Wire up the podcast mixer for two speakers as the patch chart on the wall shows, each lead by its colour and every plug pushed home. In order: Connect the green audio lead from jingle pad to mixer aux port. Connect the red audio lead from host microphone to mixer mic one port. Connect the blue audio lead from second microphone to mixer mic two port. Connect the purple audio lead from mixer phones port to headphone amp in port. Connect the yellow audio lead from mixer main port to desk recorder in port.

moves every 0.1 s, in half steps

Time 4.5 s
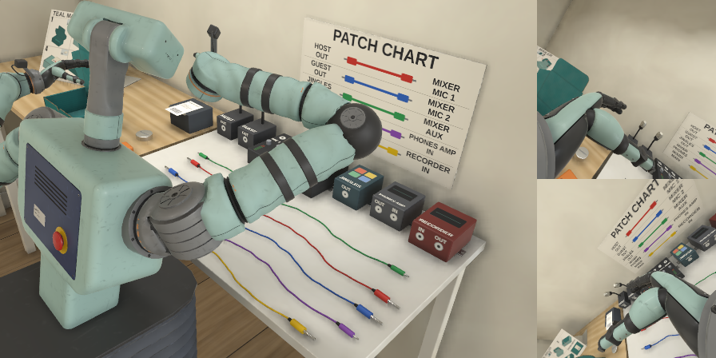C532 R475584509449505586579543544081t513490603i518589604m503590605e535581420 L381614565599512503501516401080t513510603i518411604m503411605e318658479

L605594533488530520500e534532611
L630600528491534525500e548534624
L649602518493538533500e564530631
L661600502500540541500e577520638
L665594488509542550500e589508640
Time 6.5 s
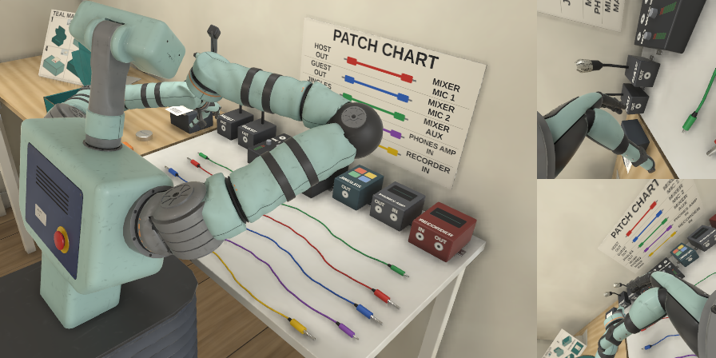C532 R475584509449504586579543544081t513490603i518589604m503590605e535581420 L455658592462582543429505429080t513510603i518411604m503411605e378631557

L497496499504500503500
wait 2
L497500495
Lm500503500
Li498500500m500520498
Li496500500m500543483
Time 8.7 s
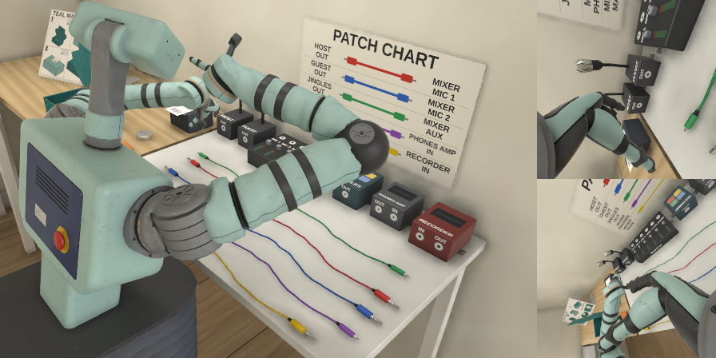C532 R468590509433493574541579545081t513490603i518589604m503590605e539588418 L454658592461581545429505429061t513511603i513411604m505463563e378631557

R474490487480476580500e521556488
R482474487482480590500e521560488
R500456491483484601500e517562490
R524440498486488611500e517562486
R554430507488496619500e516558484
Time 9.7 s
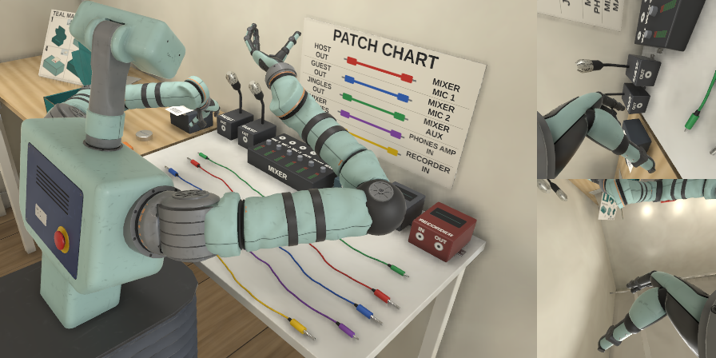C532 R513568514538444574409492541081t513490603i518589604m503590605e546609404 L455658592461581545429505429061t513511603i513411604m505463563e378630557

R717582487492552621500
R706618468490558613500e500560488
R683644446487562604500e499548489
R654660428482564595500e498544492
R622666414478564583500e497540495
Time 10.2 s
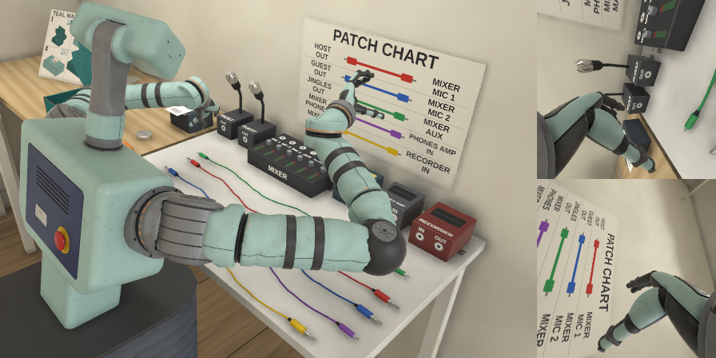C532 R568604503590524537485438577081t513490603i518589604m503590605e546622395 L455658592461581545429505429061t513511603i513411604m505463563e378631557

R590662402475562574500e496534497
R560648398472556566500e496532500
R537630402472550557500e497530504
R517610408473542547500
R506590416474536540500
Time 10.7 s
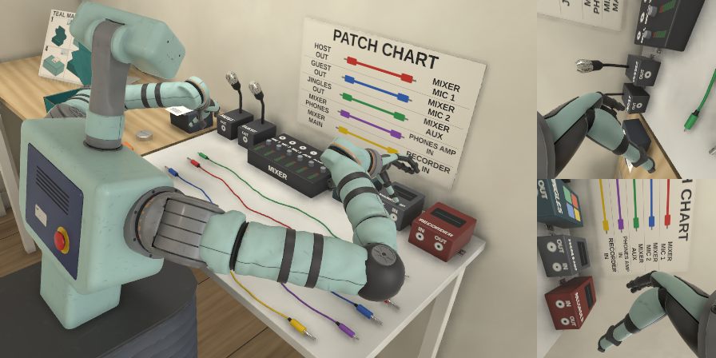C532 R584644476566573484553470579081t513490603i518589604m503590605e545628387 L455658592461581545429505429061t513511603i513411604m505463563e378631557

R500568429476530531500
R496552443481522524500
R495536457487516518500
R494520473492510511500
R495508487
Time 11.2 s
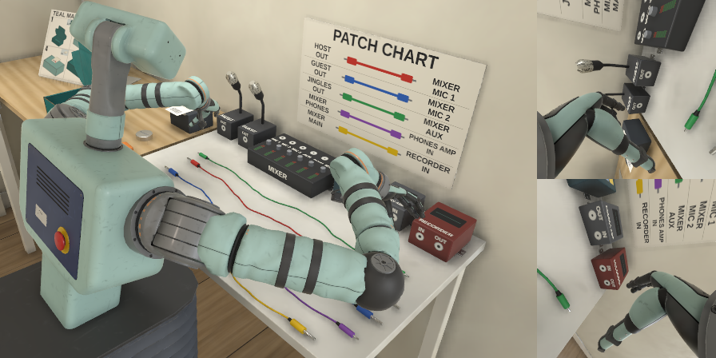C532 R583657462545581462571494571081t513490603i518589604m503590605e544629384 L455657592461581545429505429061t513511603i513411604m505463563e378631557

hold
hold
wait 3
R495500496
hold
R495498496
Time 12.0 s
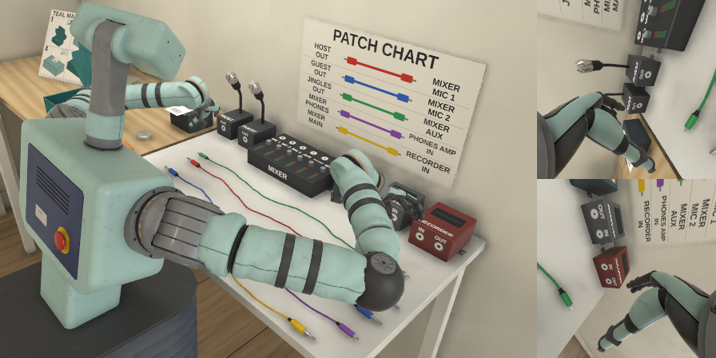C532 R583658461545581461571495570081t513490603i518589604m503590605e544629384 L455658592461581545429505429061t513511603i513411604m505463563e378631557

hold
R496500497
hold
Ri499500500m500492500
Ri497500500m500471494
Ri496500500m501453476
Ri496500500m502457464
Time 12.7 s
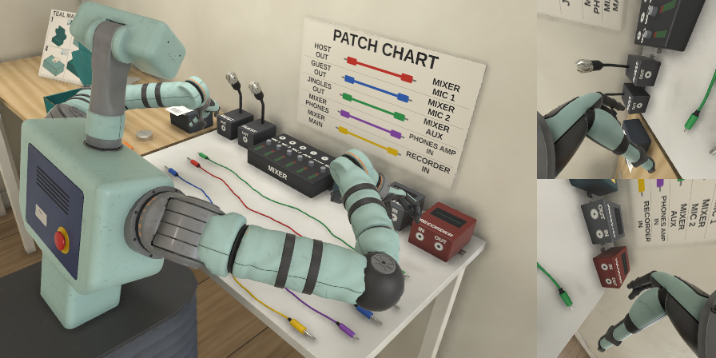C532 R583657461545581461571495570073t513490603i515589604m503561599e544629384 L455658592461581545429505429061t513511603i513411604m505463563e378631557

Rm503475467
hold
Rm500498492
Rm500500495
R496512497t500503501i500496501 L495512496t500496501i500503501
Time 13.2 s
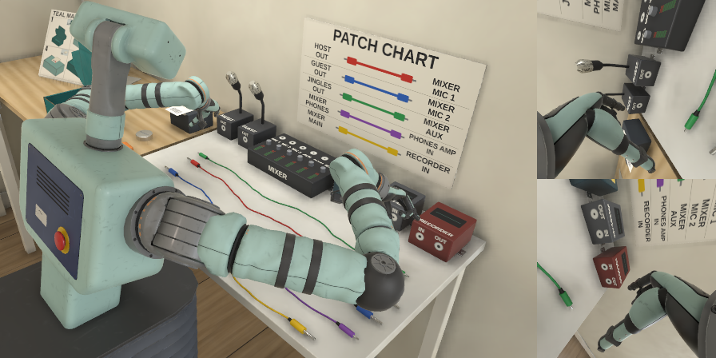C532 R583657461545581461571495570060t513489603i513588604m505536565e544629384 L455658592461581545429505429061t513511603i513411604m505463563e378631557

R497548495t500509501i500490501 L493548492t500491501i500509501
R499582494t500511501i500488501 L493580488499498498500t500489501i500511501
R498594497500502500500t500512500i500491499 L493592488t500487500i500512500
R497582495t500511500i500491499 L493584488t500488500i500512500
R495546496t500512500i500490500 L493546492t500488500i500513500
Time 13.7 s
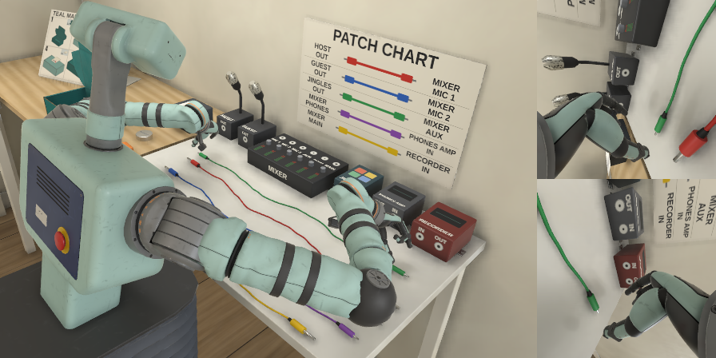C532 R583675461544581460572495570041t513502604i513574605m505537563e542638384 L454675591461581544430505429041t513497605i513424605m505463563e376640555

Rt500513500i500487500 Lt500486500i500513500
Rt500511500i500488500 Lt500488500i500512500
Rt500510500i500495500 Lt500491500i500505500
Rt500501500 Lt500499500i500504500
Rt500509498i501487497m500500498 Lt500497500
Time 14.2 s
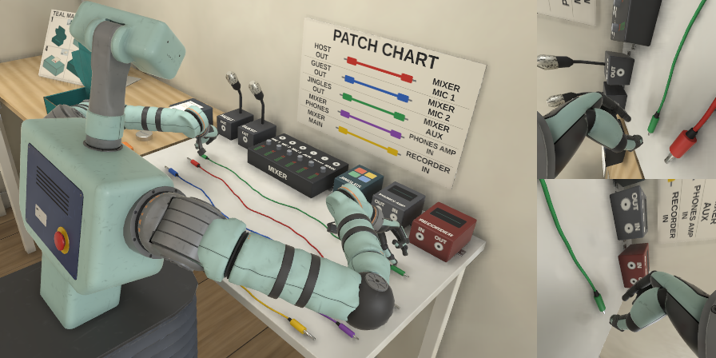C532 R583678460544580461571495570018t513518605i513560605m506537563e542639384 L453678590461581544430505429016t513481605i513440605m505463563e376640554

Rt500501500i500497500m500500499 Lt500495499i500507499m500500499
Rt500508498i500492498 L497500495t499500500i499500500m501500500
Rt500498501i499505501m500500501 Lt500494499i500506499
Rt500499501 Lt500501500i500498500m500500501
Rt500498501 L496500497i500499500
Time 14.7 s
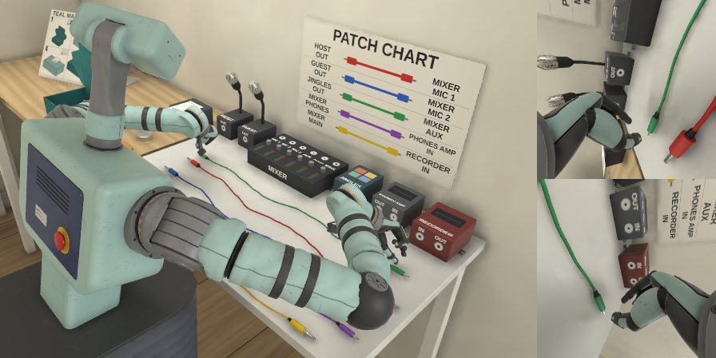C532 R583678460544581461571495570012t513521604i513556605m506537562e542639384 L453678590461581544430505429010t513477604i513445605m506463562e376641554

R498502497
R498514497500498500500 L498514497
R496532497 L498532497m500500499
R497536499500498500500 L498536497
R497530499 L498530497
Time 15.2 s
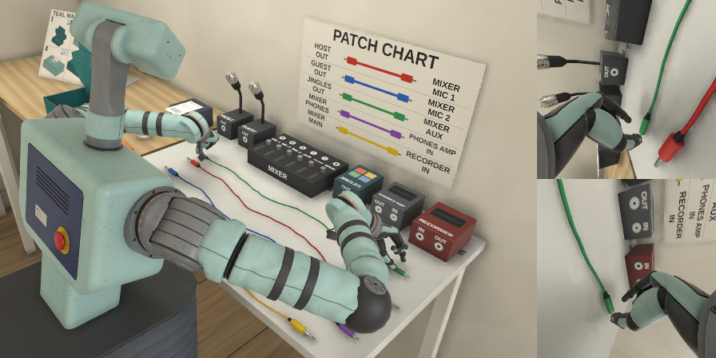C532 R583684461545580461570495571013t513521605i513558605m506537563e541641384 L454684590461581544430505429013t513479604i513443605m505463562e376643554

R498526497 L498526497e529514498
R497524495 L496524497
R495516496 L496516497
R496506497
hold
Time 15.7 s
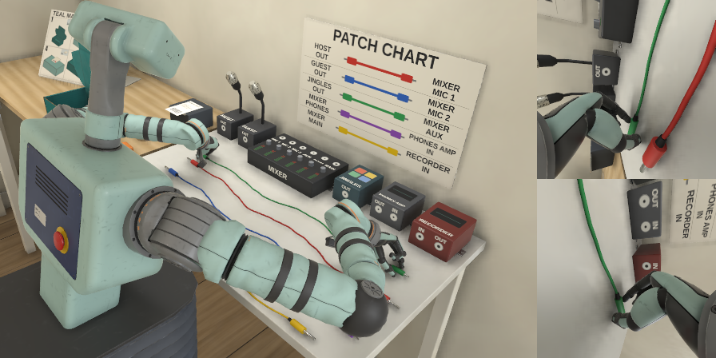C532 R583688460545580461570495571013t511522604i513558605m506537563e540643384 L453688590461581544430505429012t512478604i513443605m505463562e377644553

hold
Rt501504500i500497500 Lt501498500i500502500
Rt501505500i500496500 L496504497500500500500t501496500i500503500
Rt502505500i500495500 Li500504500
Rt502505500i500495500 Li500504500
Rt503505500i501495500 Lt502496500i500504500
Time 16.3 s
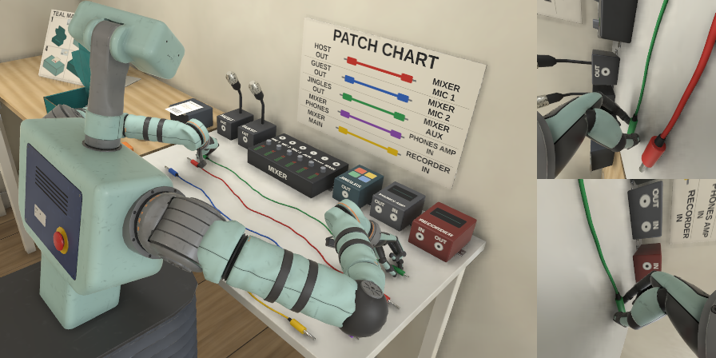C532 R583688460545580461570495571008t510524604i513554605m506537563e540643384 L453688590461581544430505429009t511477604i513446605m505463562e377644553

Rt503505500i501495500 Li500504500
Rt503506500i501495500 Li500504500
Rt502505500i501494500 Lt502496500i500504500
Ri501493500 Lt502496500i500505500
Rt502504499i501495498 L498502497t502496500i501505500
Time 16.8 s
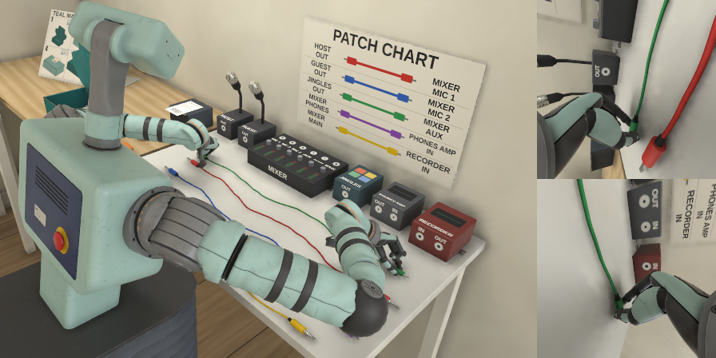C532 R583688461545580461570495571002t511529605i513549607m506537563e540643384 L453688590461581544430505429003t511473604i513451606m505463562e377644553

Rt502508497i501491496m500500498 Li501506500
Rt503512496i502488495m500500497 Lt502497499i501505498
Lt502493498i501508496m500500498
Rm500500497 Lt502489497i502511495m500500497
Rm500500497 Lt502489497
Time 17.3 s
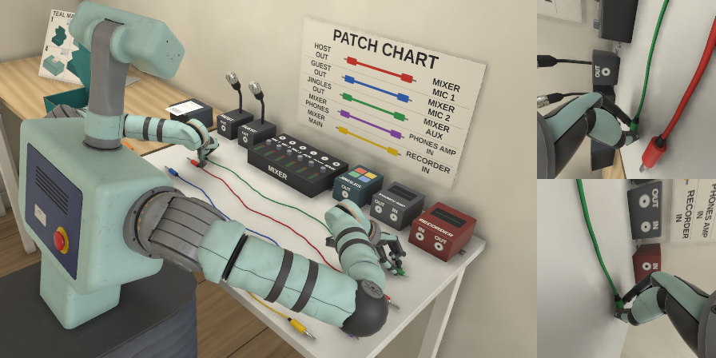C532 R583688461545580461570495571000t511530604i513548606m506537560e540643384 L453688590461581544430505429002t511472604i513453605m505463561e377644553

Lm500500497
hold
Rm500500497 Lm500500497
R496502497 L498500497
R496496497 L498494497
R496488497m500500498 L498486497m500500498
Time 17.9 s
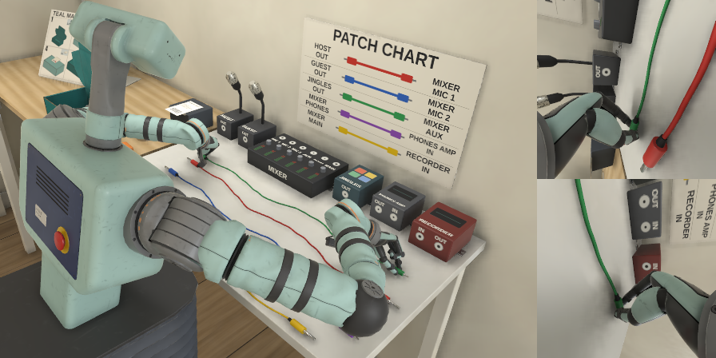C532 R583688461545580461570495571000t512530605i513548606m506537555e540643384 L454688590461581544430505429001t511472604i514453605m505463556e377644553

R496476497t502509497i502491497 L498472497t502494498i501506498m500500498
R493466499t501506498i501494498m500501499 L502458492t502496499i501504499
R488452507 L510444485
R482446512501498502500m500500501 L517440481498498497500t501495499m500500501
R476458518501488502500m500499502 L520450482493492483500
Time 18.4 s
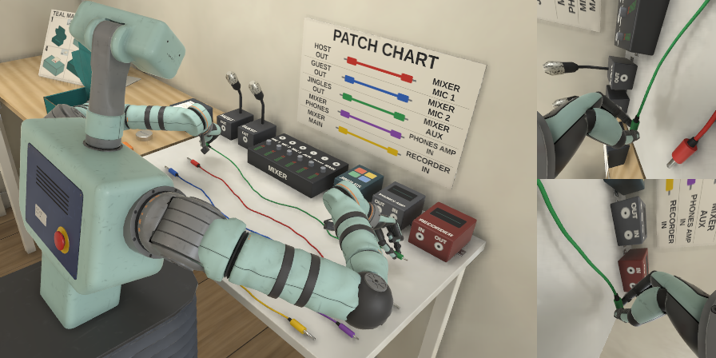C532 R581676463545581463569495573001t512529604i513548606m506538554e542640385 L457674587463583543431507428002t512472604i514452606m505463555e379641555

R470472521498476501500 L520462482487488473500
R465480524498470501500 L523466480488488470500
R462486526498470501500 L527466478487488468500e535502501
R463488528498468501500 L529468477487488468500
R463490528501468502500 L527468478487488468500
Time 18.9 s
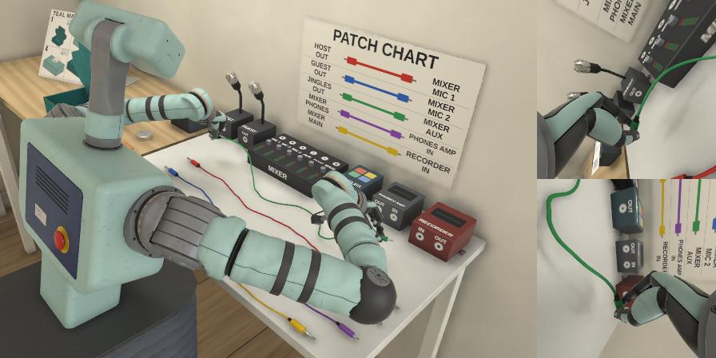C532 R572671471554581476545497589001t512529604i513548606m506537555e542636384 L466665582485595529443516419002t512472604i514452606m505463556e382640555

R463490528501468502500t501507498i501493498 L527468478487488468500
R463488528498468501500t501508498i501492498e506498524 L527468478487488468500
R463488528498468501500t501507498i501493498e506496524 L528468475487488468500
R461488529499468503500t501508498i501492497m500501499 L529468477487488468500
R463488528499466503500t502509498i502491497 L527468478487488468500
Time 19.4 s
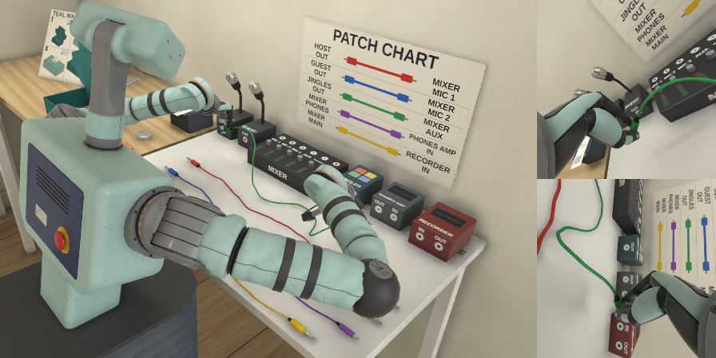C532 R562668480558581492516499599001t511529605i513548606m506537555e543633385 L475656576512598517459520411002t512472604i514452606m505463556e386641555

R463488528501466502500i501492497 L526470476485488469500t500494498i500506498
R464488529501468502500t502510497i501492497m500500499 L526468476487488468500t500495498i500505498
R464488529498468501500t502508497 L528470475487488468500
R463488528498468501500 L529470477487488468500t501495499
R463488528499468503500 L528470475487488468500t501494499i501506499
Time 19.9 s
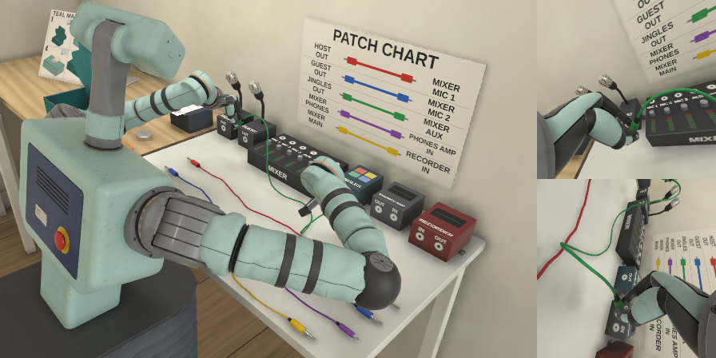C532 R553665489558581508487500599001t511529604i513548605m506538554e544632388 L483649571537593508473519405002t511472604i513453605m505463556e391644554

R464488529501468502500t501506499i501495499 L528470475487488468500t501493498i501507498
R463488528501468502500t501507498i501494498m500500501 L526470476487488468500t502492498i502508498m500500499
R463488528499468503500i501495498 L528470475487488468500t502491497i502509496m500499498
R464488529498468501500t501506498i501494498 L528470475487488468500t502490497i502510496
R464488529498466501500m500500501 L528472475487488468500t502489497i501510496m500499498
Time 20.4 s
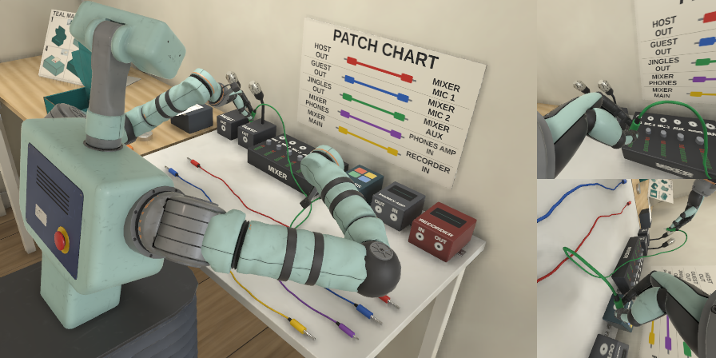C532 R544662498552582524457500591001t511529604i514549606m506538555e545630393 L493640565562578503490512401001t511472604i514453605m505462554e398648552

R464488527499466503500 L528472475487488468500
R463488528501468502500 L528470475487488468500
R465488528500470500500 L525472475486488471500e540510485
R471492523498474501500 L522480478489490476500e533506489
R478494514499482503500 L515486485493494483500t502492497i501508497
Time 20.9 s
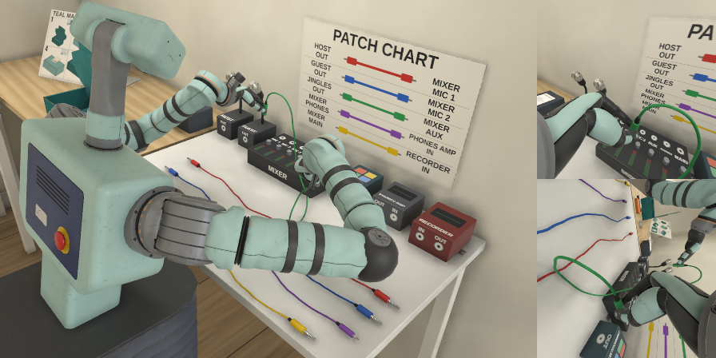C532 R534659507541583538432500573001t511529604i514549606m506538556e545629400 L502632560582558503503501400001t511472604i514453605m505462553e407652548

R487496505501492502500 L506492490497496490500t502495499i500504499
Lm500501501
Lt502495499m500501502
L495500496
Lm500500502
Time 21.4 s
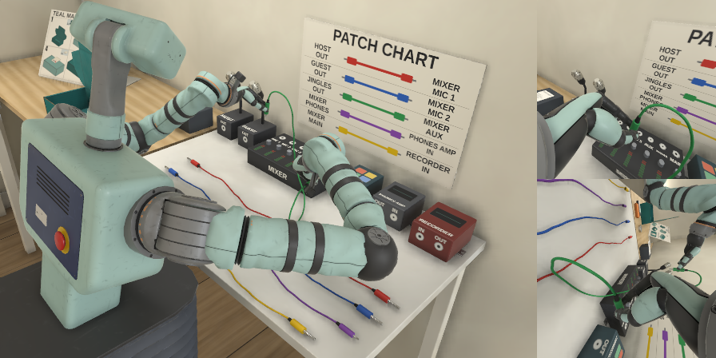C532 R534658507540583539430500572001t511529604i514549606m506538556e545629401 L502631559583555504504500400002t512472604i513452606m505463555e408653547

hold
R499502498
L496500493
R496502497
hold
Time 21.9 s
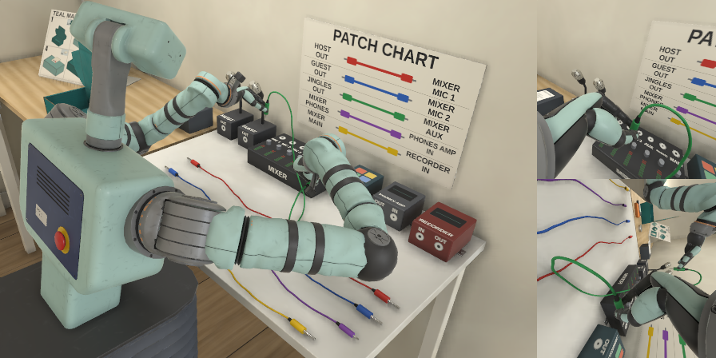C532 R534658507540583539430500572001t511529604i514549606m506538556e545629401 L502631559583555504504500400002t512472604i513452606m506463556e408653547

R496500497499500498500
hold
hold
hold
hold
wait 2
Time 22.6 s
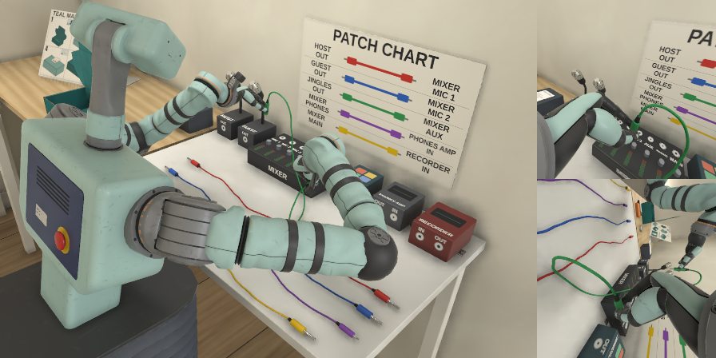C532 R534658507540583539430500572001t511529604i514549606m506538556e545629401 L502631559583555504504500400002t512472604i513452606m506463556e408653547

R502512499 L518506508500498500500
R508526502 L543516520500494500500
R515538506 L567526529500490500500t501495498i501506498
R520546507 L582530537500486500500t500494498i501507497e565474485
R520550507 L586532539500484500500t501493498i502508497m500500499e573464482
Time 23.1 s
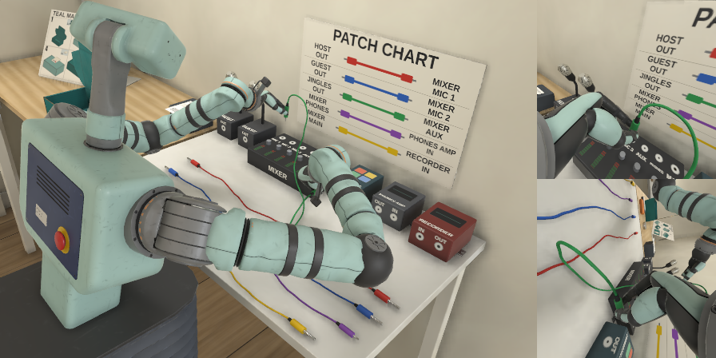C532 R538668509540583539430500572001t511529604i514549606m506538556e544633402 L519637568582556510513500401002t511472604i513453605m506463556e418650545

R520550507 L586532539500484500500t501491497i501508497m500500498e578460475
R519546510t502506499 L583536538502484499500t502490497i502509497
R517540511 L577540535502486499500t502489497i501510497m500500498
R515530510t502508498i501492498 L552546524500490500500
R515522510t502507498i501494498 L526550510i501510496
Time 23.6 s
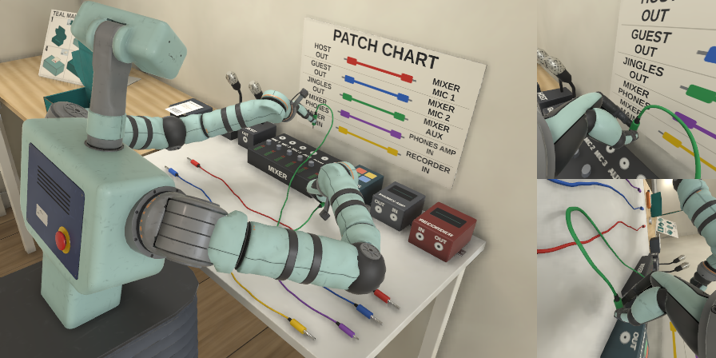C532 R545679513540583539430500571001t511529605i514548606m506538556e542640405 L540648578580557520525500403001t511471604i513453606m506463553e435643538

R512514514 L507552501
R513508516 L496554497
R512504514t501506498 L494548497t502491497i501508497
R508502510 L493536495t502494498i501505498
R502500503 L494518494t502496499i501504499m500500501
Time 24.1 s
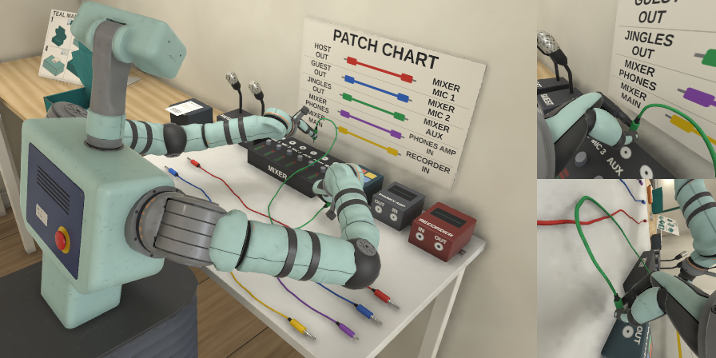C532 R549681517540583539430500571001t512529604i514548606m506538556e542641409 L540660579580556520525500403001t511472604i513453605m506463553e435647535

L494506494m500500502
Le523478492
Lm500500502
hold
L494500494
hold
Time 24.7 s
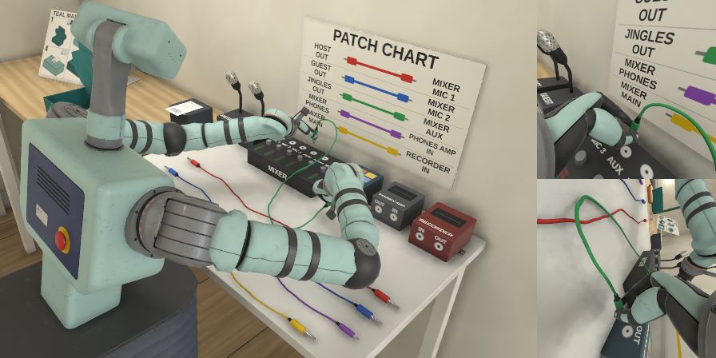C532 R549681517540583539430500572001t512529604i514548606m506538556e542641409 L540660579580556520525500403002t511472604i514452606m506463556e435647536

hold
hold
R495498498
hold
hold
hold
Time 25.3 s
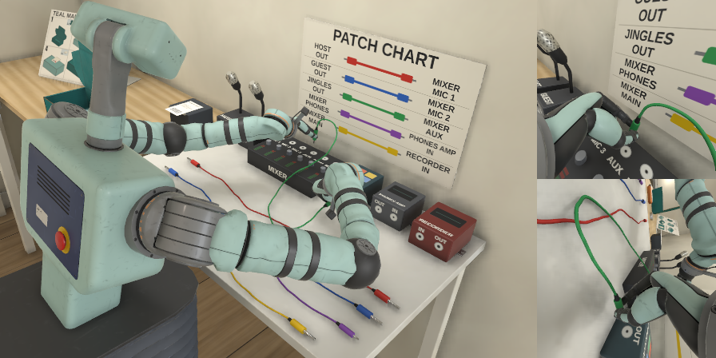C532 R548681517540583539430500572001t512529604i514548606m506538556e542641409 L540660579580556520525500403002t511472604i514452606m506463556e435647536

R502500503 L494510494499500498500
R510500510 L494520494
R511498512 L494524494
R511498512 L496524493
R511498512 L496522493502500499500
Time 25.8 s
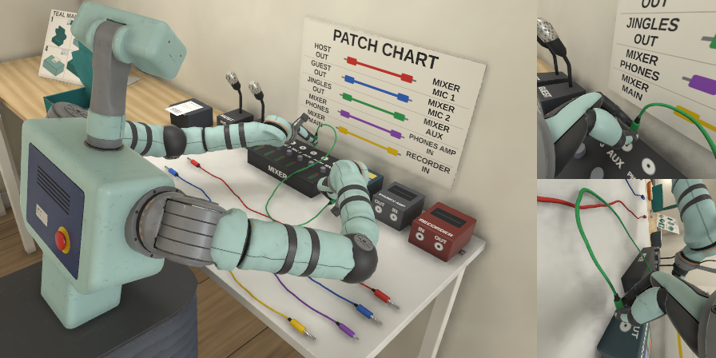C532 R552681520540583539430500571001t512529604i514548606m506538556e541641413 L541665578581555521525500403002t511472604i514452606m506463556e435648535

R509498511 L494520494
R505498504 L494514494
L493504492
R496498497
hold
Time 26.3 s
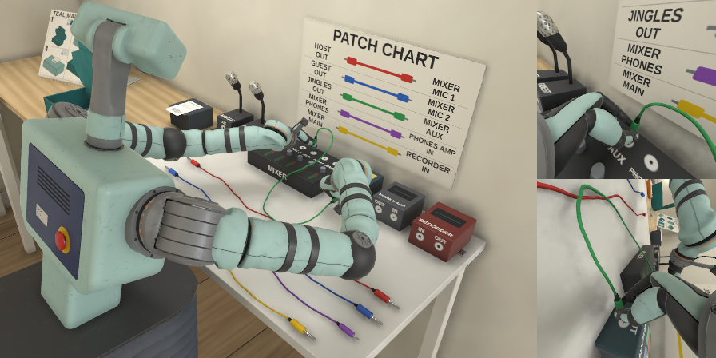C532 R554680522540583539430500571001t512529604i514548606m506538556e540641415 L541668579581555521525500403002t511472604i514452606m506463556e435650534

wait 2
L496498493
R496498497
L496498493
hold
R496500497
hold
R497498499 L493502492
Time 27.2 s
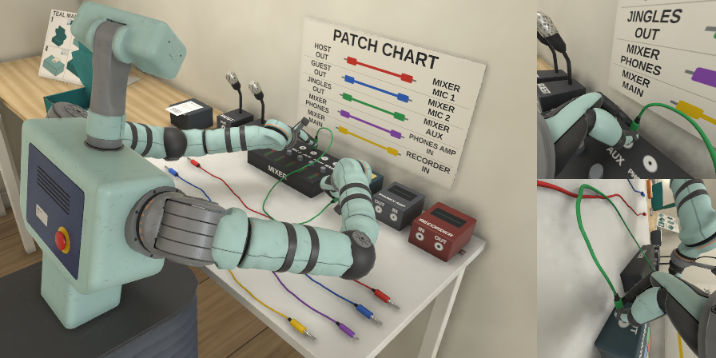C532 R554681522540583539430500571001t512529604i514548606m506538556e540641415 L541667579581555521525500403002t511472604i514452606m506463556e435649534

R498498501 L493504492
R500498500 L493504492
R501498502502500499500 L495506491
R502498503 L495508491
R504498503 L495508491
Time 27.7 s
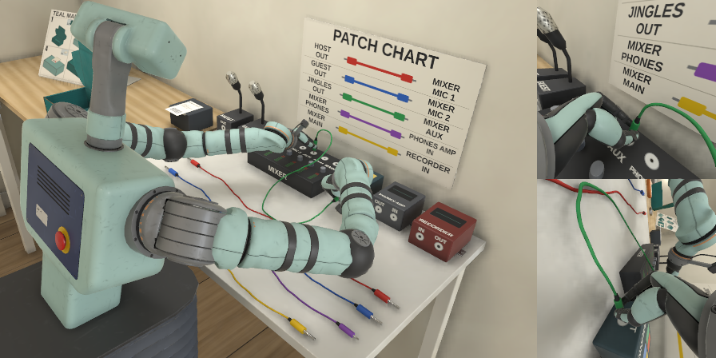C532 R555681523540583539430500571001t512529604i514548606m506538556e540641416 L541669579581555521525500403002t511472604i514452606m506463556e435650534

hold
R497498499
L497500490t501494498i500506498
Lt501495499i500504499
Lt501494498i500505498
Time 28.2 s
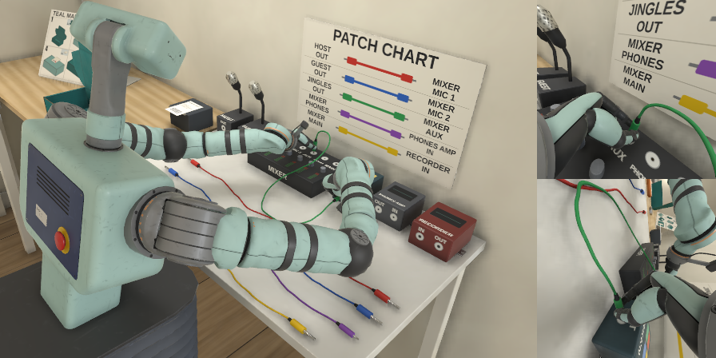C532 R556681524540583539430500571001t512529604i514548606m506538556e540641417 L541670579581555521525500403002t512472604i513452606m506463556e435650533

Lt502493498i501506498
Rt501509497i501491497 Lt502489497i502511496m500500499
R499498498t501510497m500500499 L496502493t502484495i503515494m500500498
R502498499m500500498 Lt502483494i503517493
Rt501510497i502489496 L495504491t502482493i502518492m500500498
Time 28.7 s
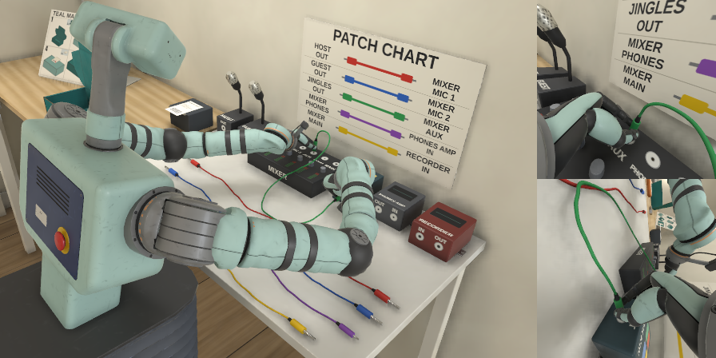C532 R556681524540583539430500571001t512530604i514548606m506538554e540641417 L541670579581555521525500403000t512471604i515453605m506462554e435650533

R500500500t501512496i502488495m500500498 Li502518492
R501500502t501514496i502486495 L496504493
Rt502516495i502484494 L497504495
Rt502518493i502483493
R500500500t501520492i502481491 L498504492498502501500
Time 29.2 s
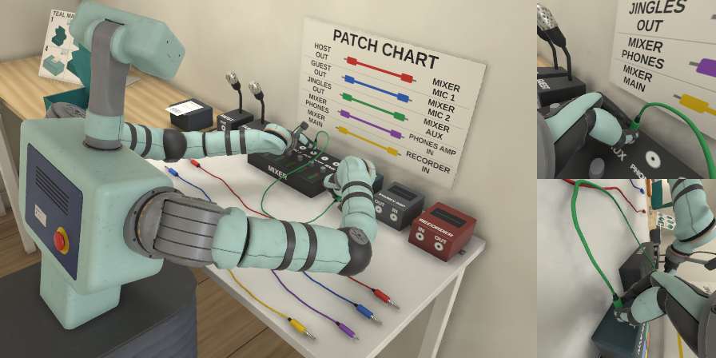C532 R557681524540583539430500571000t513530604i516548606m506538553e540641418 L541670579581555521525500403000t512471604i513453605m506463553e435650533

hold
L496504493
Rt502519492
L494506494
L494506497
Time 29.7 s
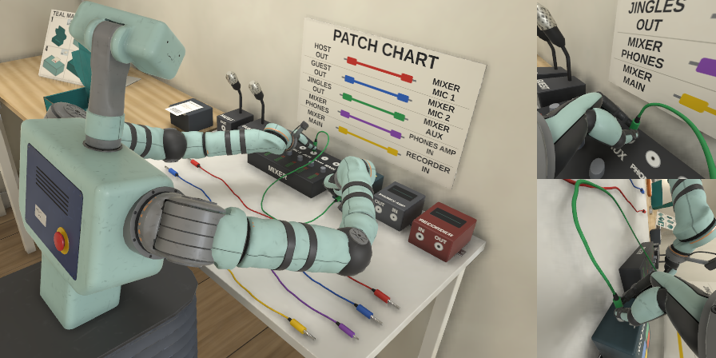C532 R557681524540583539430500571000t512530604i516548606m506538553e540641418 L541670579581555521525500403000t512471604i513453605m506463553e435650533

L495506496
L497506490
hold
L495504491
L496504493
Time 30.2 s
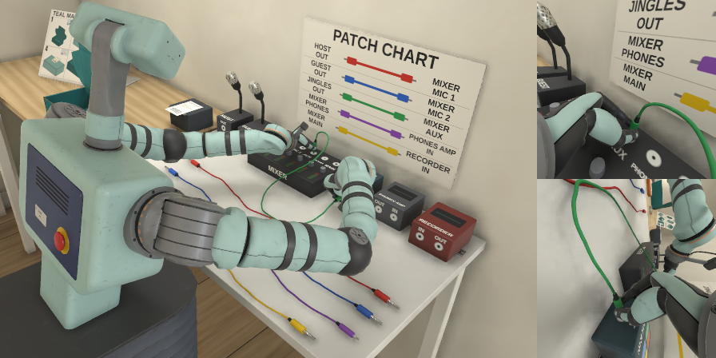C532 R557681524540583539430500571000t512530604i516548605m506538553e540641418 L541671579581555521525500403000t512471604i513453605m506463553e435650533

hold
hold
R501498502t503523490i502478489 L495504491t503479491i504522489
R502498503t505533482i505468480 L493506492t505468483i507532480
R502498503t506536478i506465476 L493508492t506466480i508534477
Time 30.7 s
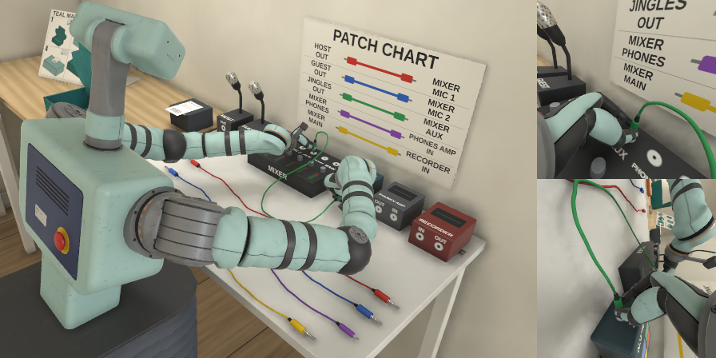C532 R557681525540583539430500571000t512530604i515547605m506538553e539641419 L541671579581555521525500403000t512470604i514453605m506463553e435650533

R504498503 L496508493t505465480i507535476
R506498503 L498512492
R509500504 L499514494
R512500505 L499516494
R515502506 L502518495
